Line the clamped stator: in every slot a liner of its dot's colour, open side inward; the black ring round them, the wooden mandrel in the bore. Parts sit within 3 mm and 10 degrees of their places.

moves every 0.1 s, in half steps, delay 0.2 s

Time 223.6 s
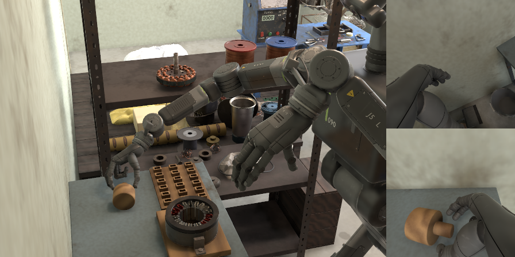C530 R446734561508571430401500489052t515514624i524581626m506580626r490540566l479540559e533673627 L536634438500600500594500534096t515512623i521394624m504394625r487393622l472396602e608626399

Rt500510500i499493500m500494500
Rt500508500i499493500m500495500
Rt500505499i499494499m500496499r500500499
Rt501512496i499490497m500490496r500500497l500500498
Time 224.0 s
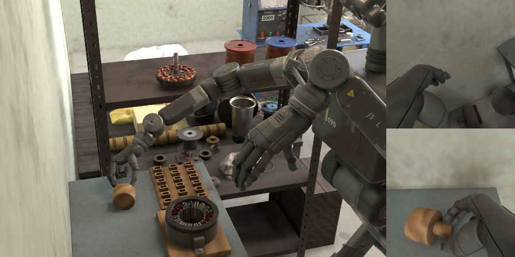C530 R446734561508571430401500489026t515525625i524567626m506565626r490540566l479540559e533673627 L536634438500600500594500534096t515512623i521394624m504394625r487393622l472396602e608626399

Rt502522492i499488496m500487494
Rt502524492r500500497l501500497
Rt502525491i498488496m499487495r500500497
Rr500500497l501501498
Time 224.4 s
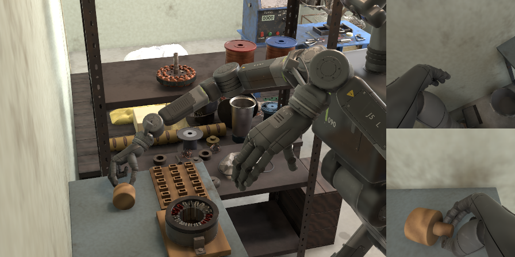C530 R446734561508571430401500489019t515528624i524562625m506562625r490540564l478540558e533673627 L536634438500600500594500534096t515512623i521394624m504394625r487393622l472396602e608626399

Rt502524492r500500497l500500498
Rt502522492m500488495r500500497l500500498
Rt502520494i499489497m500489496l500500498
Rt501517495i499491497m500490496r500501498l500501498
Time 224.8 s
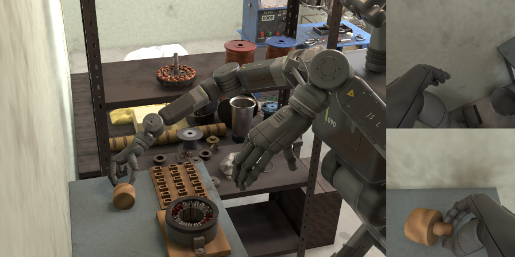C530 R446734561508571430401500489019t515529624i523562625m506562625r490540561l479540555e533673627 L536634438500600500594500534096t515512623i521394624m504394625r487393622l472396602e608626399

Rt501515496i499492498m500491497l500501498
Rt501512497i499494498m500493497r500501498
Rt501510498i499495499m499494498r499501499l500501499
Rt501508498i499496499m499495498r499501499l500501499
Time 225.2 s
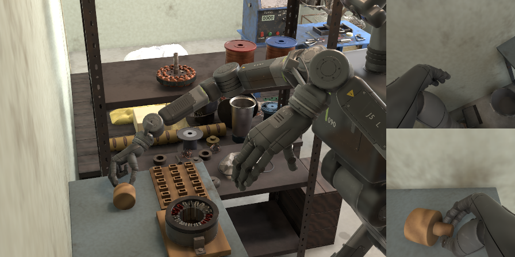C530 R446734561508571430401500489020t515528624i524562625m507562626r491540558l479541552e533673627 L536634438500600500594500534096t515512623i521394624m504394625r487393622l472396602e608626399

R502496500502500500500i499497499r499501499
R503492497506500501500t501508498r500502499
R503488493513500501500t501512497i500495499m500494498
R502482489519500502500t502517495i499493498m500492497
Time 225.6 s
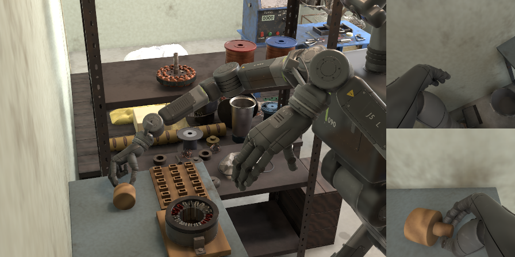C530 R446734561508571430401500489020t515527624i523562625m506562626r490542556l478542551e533672627 L536634438500600500594500534096t515512623i521394624m504394625r487393622l472396602e608626399

R503478485525500502500t502519494i499491497m500491496
R506472480532500505500t502518495i499492497e468424493
R507470476538498504500t501516496e468422485
R506472474542500505500t501517495
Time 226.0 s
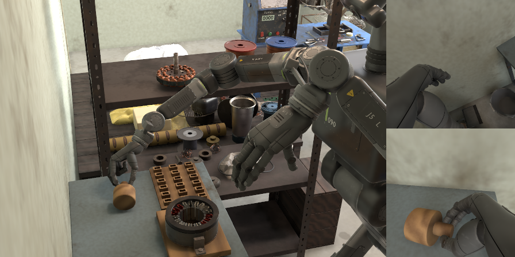C530 R447732559507581441401500489019t516528624i524562625m506562626r490543556l478542551e530664628 L536634438500600500594500534096t515512623i521394624m504394625r487393622l472396602e608626399

R506474472544500504500
R506472464551500507500
R505472458557502507500
R505474452561502509500
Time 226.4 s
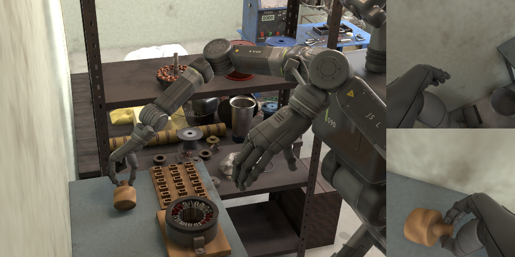C530 R447727555504594466401500488019t515528624i524562625m506562625r490543556l478542551e524651624 L536634438500600500594500534096t515512623i521394624m504394625r487393622l472396602e608626399

R506478447563500508500e456468399
R508484445563500508500e459476384
R508490447563500508500e467484374
R511498448559500507500
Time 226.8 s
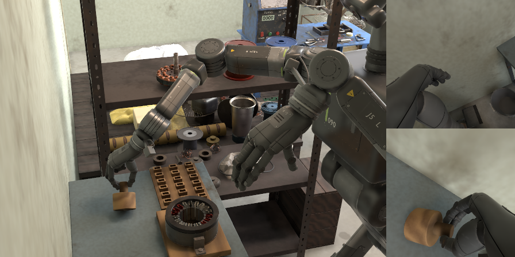C530 R448723547499600507401500489019t515528624i524562625m507562625r490543556l478542551e516645610 L536634438500600500594500534096t515512623i521394624m504394625r487393622l472396602e608626399

R510502453557500506500
R509506459550500505500
R508506461544500504500t502518494i498494498
R505506470536500504500
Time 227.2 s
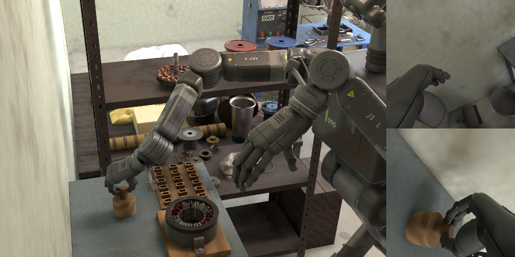C530 R449722539495589546401500489019t515528624i524561625m506562625r490543556l478542551e511644585 L536634437500600500594500534096t515512623i521394624m504394625r487393622l472396602e608626399

R505506476530500504500
R503506485521500503500t502520494i499491498m499489496
R502502491513500503500t501522493i499490497m499488495e510522471
R503502497e504518491
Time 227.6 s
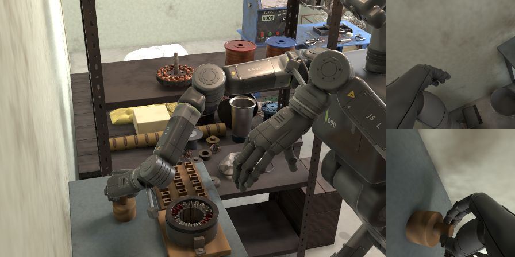C530 R450723533493575566401500489019t517528624i523562625m506562625r490543556l478542551e513649567 L536634437500600500594500534096t515512623i521394624m504394625r487393622l472396602e608626399

Rt501518495i498492498m500489495
Rt501515496i498493498m500490496
Rt501513496i499494498m500491496
Rt501511497i499496499m500493497
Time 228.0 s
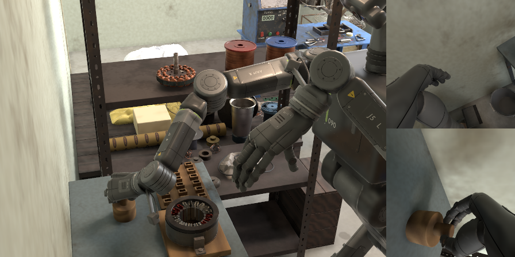C530 R450723532492572569401499489019t516528624i524561625m506562626r490543556l478542551e514652563 L536634437500600500594500534096t515512623i521394624m504394625r487393622l472396602e608626399

Rt500506498i500498499m500496498
Rt500501500i499500500m500499500
Rt500499500i500501500m500501500
Rt500499500i500502500m500502500
Rt501499500i500503500m500502500
Rt501498500i500503500m500502500
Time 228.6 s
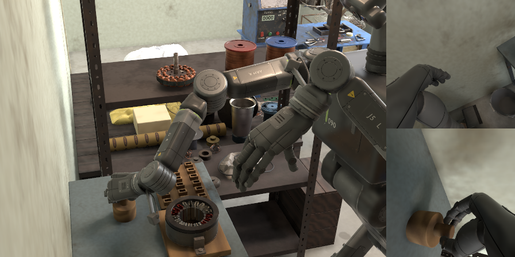C530 R450724532492572569401499489022t515526624i523562625m506563626r490543556l478542551e514652563 L536634437500600500594500534096t515512623i521394624m504394625r487393622l472396602e608626399

Rt500493500i500509500m500509499r500499502l500499501
Rt499494500r500498506l501498505
Rt499497500i500506500r500499505l500499504
Rr500499503l501499506
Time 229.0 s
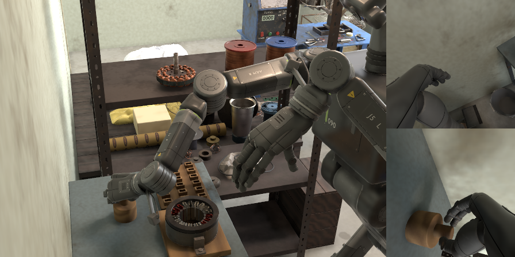C530 R450724532492572569401500489029t516523624i523567625m506567626r490543556l478542551e514652563 L536634437500600500594500534096t515512623i521394624m504394625r487393622l472396602e608626399

Rr500500502l500499504
Rr500500502l501499503
R501496504494500499500r500500502
R500490508481500496500r500500502l500500501
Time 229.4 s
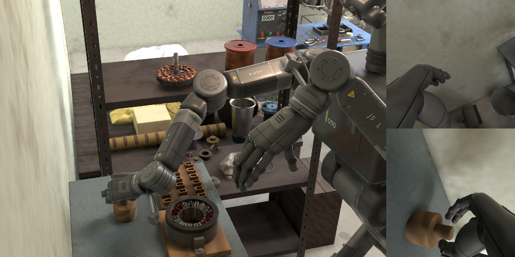C530 R450724532492572569401500489038t515520624i523573625m506573625r490541562l479540558e514652563 L536634437500600500594500534096t515512623i521394624m504394625r487393622l472396602e608626399

R501484512466500495500r500500502l500500501
R499480515456500496500r500500502
R501480514452500495500
R499480515449500493500r500499501
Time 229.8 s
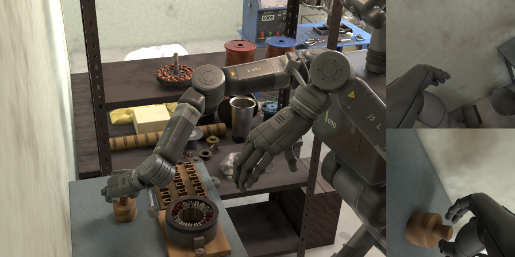C530 R450723533493580560401500489038t515520624i523573625m506573625r490541564l478539559e512650570 L536634437500600500594500534096t515512623i521394624m504394625r487393622l472396602e608626399

R499478515449500493500e502488588
R499478515450500495500e507490587
R501480514454500494500
R501486514458500495500
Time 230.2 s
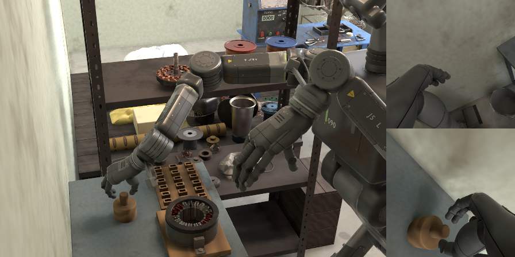C530 R449720534497595530401500489038t515520624i523573625m506573625r490540566l479539560e511646588 L536634438500600500594500534096t515512623i521394624m504394625r487393622l472396602e608626399

R502490510469500497500
R501494504483500498500
R502496500
hold
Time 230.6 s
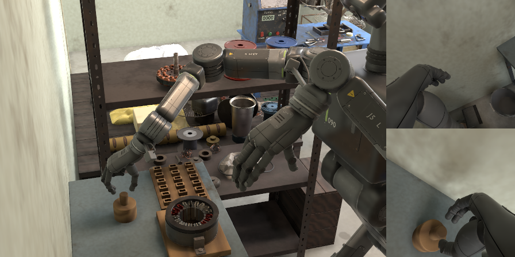C530 R449717535499600502401500489038t515520624i523573625m506573625r490540566l479539560e514646603 L536634438500600500594500534096t515512623i521394624m504394625r487393622l472396602e608626399

hold
hold
hold
R501498504
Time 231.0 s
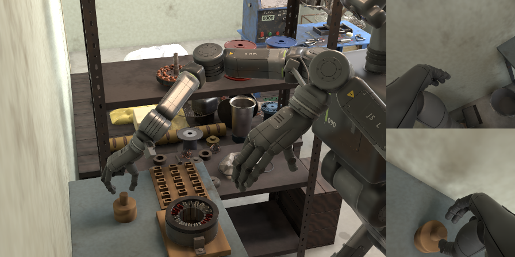C530 R450717535500600500401500489038t515520624i523573625m506573625r490540566l479539560e514647603 L536634438500600500594500534096t515512623i521394624m504394625r487393622l472396602e608626399

R501498504
R501498504
hold
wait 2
R504514499
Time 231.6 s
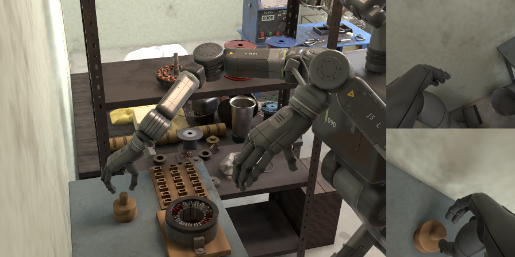C530 R449717535500600500401500489038t515520624i523573625m506573625r490540566l479539560e514647604 L536634438500600500594500534096t515512623i521394624m504394625r487393622l472396602e608626399

R507528496
R507536496
R502530500t500502500i500498500m500498500
R502522502t500508500i500492500m500492500
R502512502t500501500i501500500m501500500
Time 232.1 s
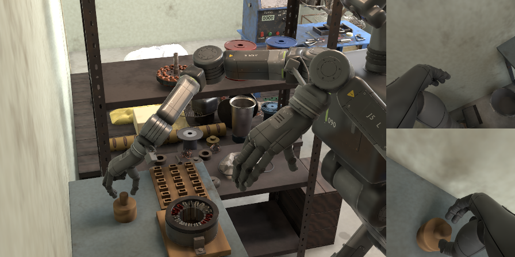C530 R450722535500600500401500489038t515520624i523573625m506573625r490540566l479539560e514649603 L536634438500600500594500534096t515512623i521394624m504394625r487393622l472396602e608626399

R502504502t500507499i500497499m500497499r500500499l500500499
Rt500502500i500496500m500496500r500501500l501500500
Rt500503500i500496500m500496500
Rt500502501i500497501m500496501r500500501
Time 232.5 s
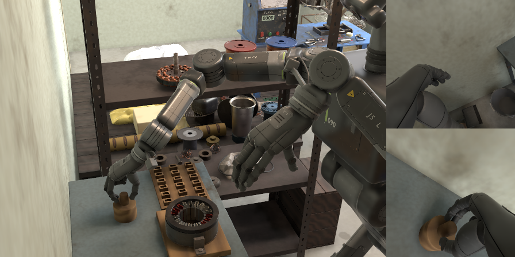C530 R450725535500600500401500489030t515525624i524569625m506570625r490540566l479539559e514651602 L536634438500600500594500534096t515512623i521394624m504394625r487393622l472396602e608626399

Rt500503500i500497500m500497500
Rt500501500i500499500m500499500
Rt500507498i499497499m500497499r500500499l500500499
Rt501514496i499493498m500494497r500500497l500500497
Rt502519494i499491497m500492496
R500494500t502517495r500500497l500500497
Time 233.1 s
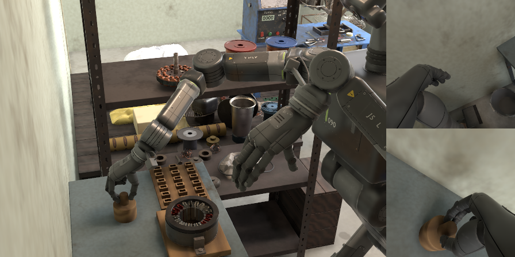C530 R450725535500600500401500489021t515528624i524565625m506565625r490540566l479539559e514651602 L536634438500600500594500534096t515512623i521394624m504394625r487393622l472396602e608626399

R500488500t502518494i498490497m500491497r500500497l500500497
R502476500r500500497
R502464502r500500497l501501498e499478504
R502462502i499490497r500500497l501501498
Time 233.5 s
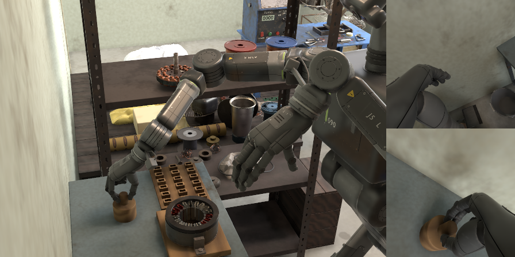C530 R450725535500600500401500489018t515530624i524563625m506563624r490540562l479539556e514651602 L536634438500600500594500534096t515512623i521394624m504394625r487393622l472396602e608626399

R502468502
R502482502r499501498l500500498
hold
hold
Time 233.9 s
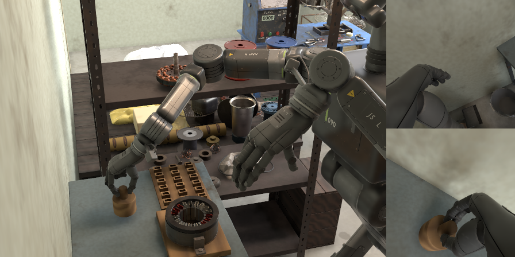C530 R450719535500600500401500489018t515530624i524564625m507564625r491540559l479540553e514647603 L536634438500600500594500534096t515512623i521394624m504394625r487393622l472396602e608626399

Rr500501499l500501499
R502496502
R502494502
R502482502r500501499l500501500
R502466500
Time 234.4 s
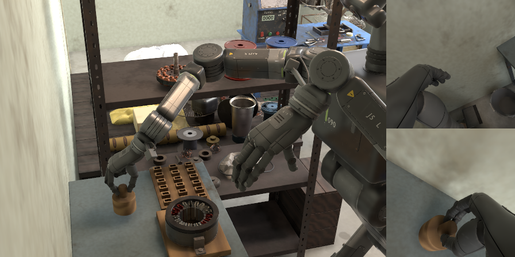C530 R450718535500600500401500489018t515530624i524564625m507564625r490541557l478541551e514647603 L536634438500600500594500534096t515512623i521394624m504394625r487393622l472396602e608626399

R506438499
R515418494
R549418483e503458512
R587434468e505460511
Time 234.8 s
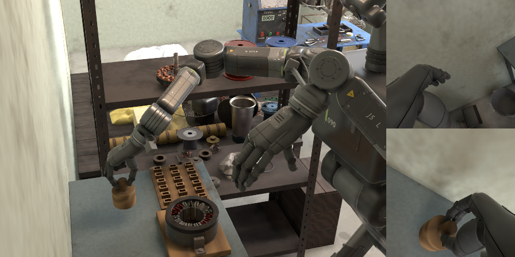C530 R451710535500600500401500489018t515530624i524564625m507564625r490542556l478542551e514645604 L536634438500600500594500534096t515512623i521394624m504394625r487393622l472396602e608626399

R615462457e500474502 Le498500500
R622482452e497484488
R619502454502500500500
R609496457
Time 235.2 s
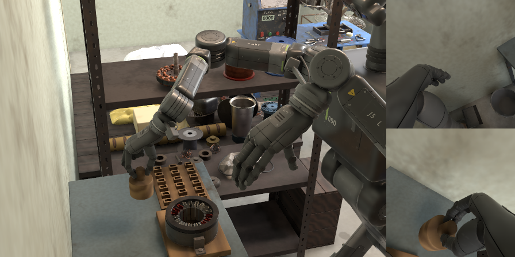C530 R468699528499600500401499489018t515530624i524564625m507564625r490542556l478542551e515637607 L536634438500600500594500534096t515512623i521394624m504394625r487393622l472396602e608625399

R598498463
R587498468
R574500473
R563504478e493500469
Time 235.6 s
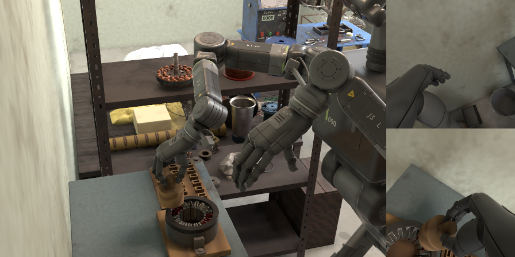C530 R488699520499600500401499489018t515530624i524564625m507564625r490542556l478542551e514637602 L536634437500600500594500534096t515512623i521394624m504394625r487393622l472396602e608626399

R545514483e494504475
R528522489e496508481
R514520497
R506516501
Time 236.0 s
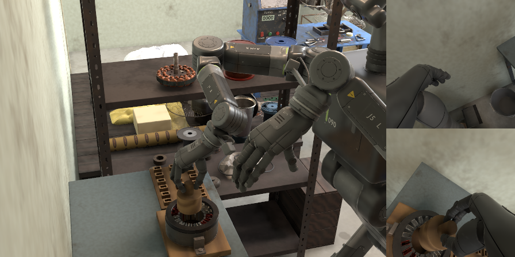C530 R499701515499600500401499489018t515530624i524564625m507564625r490542556l478542551e512638596 L536634437500600500594500534096t515512623i521394624m504394625r487393622l472396602e608626399

hold
R502500502
hold
hold
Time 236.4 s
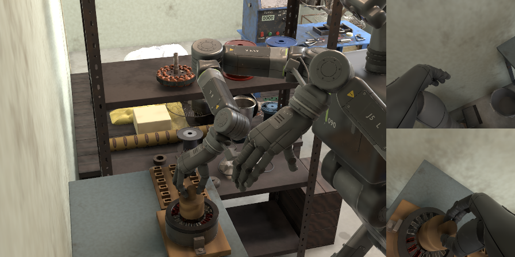C530 R501704515500600501401500489018t515530624i524564625m507564625r490542556l478542551e512640594 L536634438500600500594500534096t515512623i521394624m504394625r487393622l472396602e608626399

R500506502
R501512504
R503514503
R503512503
R502512502
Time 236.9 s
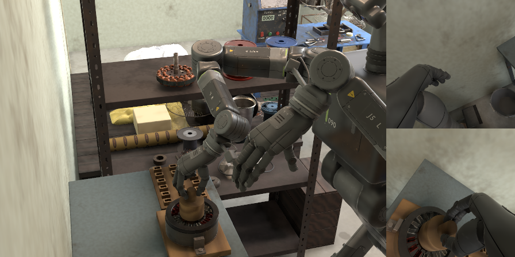C530 R500706515500600501401500489018t515530624i524564625m507564625r490542556l478542551e512640594 L536634437500600500594500534096t515512623i521394624m504394625r487393622l472396602e608626399

R500512502
R500518502
R502526502
R502532502
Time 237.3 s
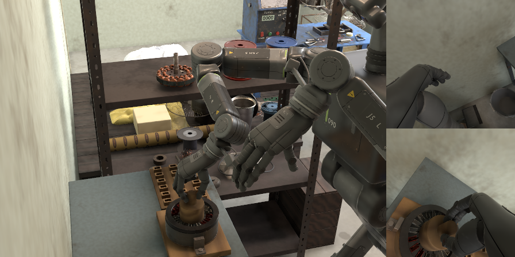C530 R501709515500600501401500489018t515530624i524564625m507564625r490542556l478542551e512642594 L536634437500600500594500534096t515512623i521394624m504394625r487393622l472396602e608626399

R500534502498500502500
R500532502e501516494
R503528503e501512494
R500520502
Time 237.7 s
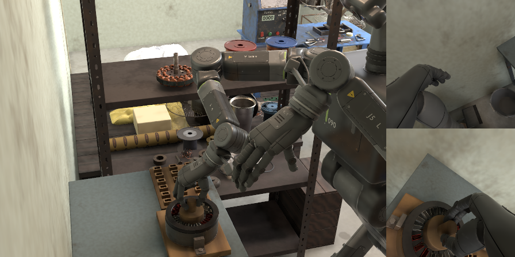C530 R501716515499600500401499489018t515530624i524564625m507564625r490542556l478542551e512646593 L536634437500600500594500534096t515512623i521394624m504394625r487393622l472396602e608626399

R500516502t502513496i498492498m499493497r500501500
R500508502t501504499i499497499m500498499
Rt500499500i500501500m500501500r500499500
Rt500499500r500499500
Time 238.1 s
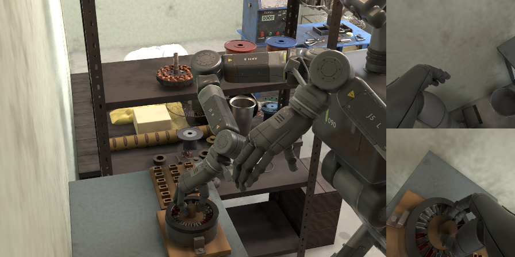C530 R500720515499600500401499489019t516530624i524564625m506564625r490543556l478542551e512648592 L536634437500600500594500534096t515512623i521394624m504394625r487393622l472396602e608626399

Rt500499500i500502500m500502500
Rt500498500i500502500m500502500
Rt500494500i500506500m500506500r500500501l500499501
Rt500493500i500507500m500507500r500498503l500500503
Rr500499506l500499504
Rr500499504
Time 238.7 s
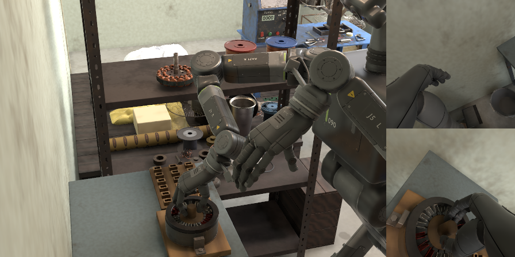C530 R501721515499600500401499489027t515526624i524568625m507568625r490542557l478542551e512649592 L536634437500600500594500534096t515512623i521394624m504394625r487393622l472396602e608626399

Rr500500503l501497504
Rr500500502l501498503
Rr500500502l501499503
Rr500500502
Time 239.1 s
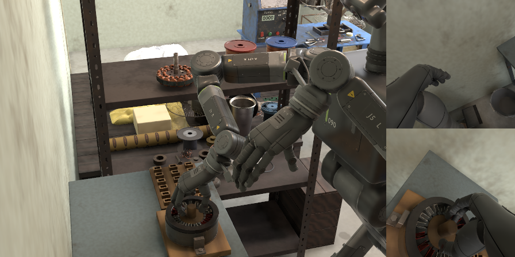C530 R501721515499600500401499489037t515521624i524573625m507573625r490540562l478540556e512649592 L536634437500600500594500534096t515512623i521394624m504394625r487393622l472396602e608626399

Rr500500502l500500502
Rr500500502l500500501
R500492502
R502482502
R502460502
R503438503
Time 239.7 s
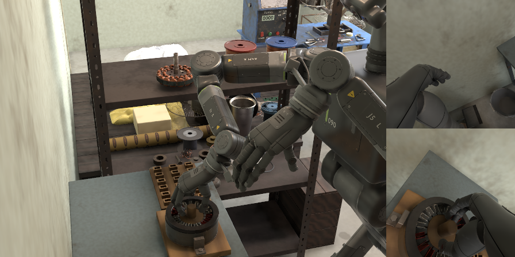C530 R501720515499600500401499489037t515521624i524573625m507573625r490540566l479539560e512649592 L536634437500600500594500534096t515512623i521394624m504394625r487393622l472396602e608626399

R504420509e501450512
R508408517
R514410524
R515420529
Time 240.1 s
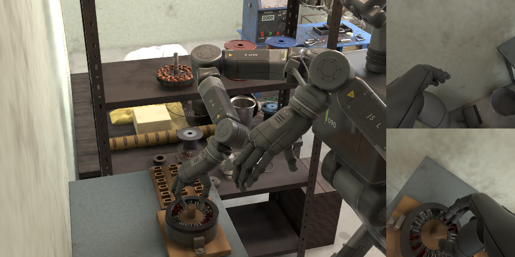C530 R501710515499600500401499489037t515521624i524573625m507573625r490540566l479539560e512643594 L536634437500600500594500534096t515512623i521394624m504394625r487393622l472396602e608626399

R515436529
R512448526
R510464518
R507474513
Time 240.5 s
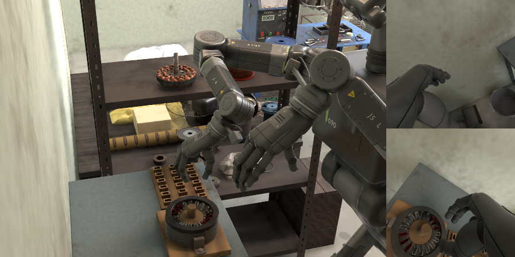C530 R503694520499600500401498489037t515521624i524573625m507573625r490540566l479539560e514634600 L536634437500600500594500534096t515512623i521394624m504394625r487393622l472396602e608626399

R506484507
hold
hold
hold
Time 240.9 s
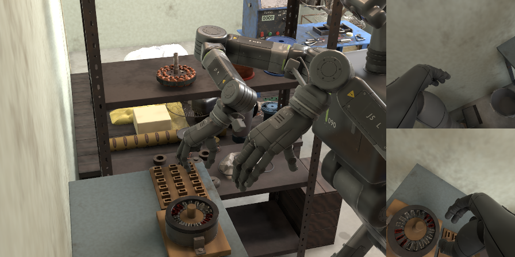C530 R505688523499600500401499489037t515521624i524573625m507573625r490540566l479539560e515632603 L536634438500600500594500534096t515512623i521394624m504394625r487393622l472396602e608626399

hold
hold
hold
hold
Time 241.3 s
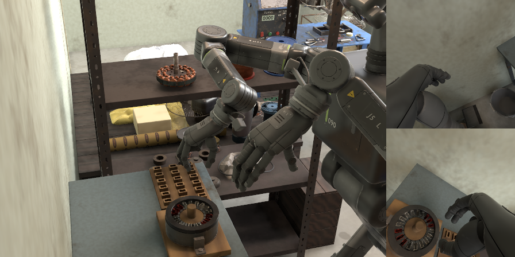C530 R505688523499600500401499489037t515521624i524573625m507573625r490540566l479539560e515632603 L536634437500600500594500534096t515512623i521394624m504394625r487393622l472396602e608626399

hold
hold
hold
hold
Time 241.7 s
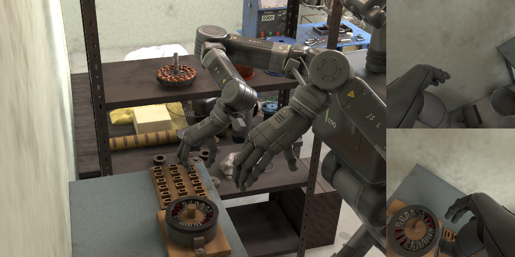C530 R505688523499600500401499489037t515521624i524573625m507573625r490540566l479539560e515632603 L536634438500600500594500534096t515512623i521394624m504394625r487393622l472396602e608626399

done
